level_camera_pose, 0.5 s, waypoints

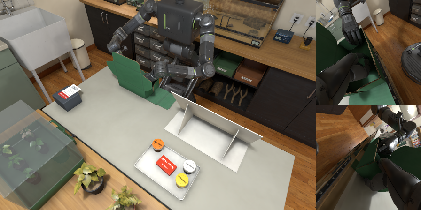R -206 843 1029, -3 95 -30, 84 -14 -52, 6, tips 16 41 122, 21 61 125, 4 62 124, -12 62 121, -27 63 109. L -39 838 925, 10 99 7, 87 -6 -49, 0, tips 32 -78 94, 29 -109 122, 5 -40 64, -10 -37 58, -22 -38 55. Base. Camera 1660, 1 75 67, 100 -1 0
R448711507497595470584486448006t500500500i500500500m500500500r500500500l500500500 L490709481510599507587494451000t500500500i500500500m500500500r500500500l500500500 B500500500

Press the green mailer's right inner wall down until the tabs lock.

R449710507505600496582494443000t501508497i500495499m501499499r500499500 L493710485514599509580494441000r500500501
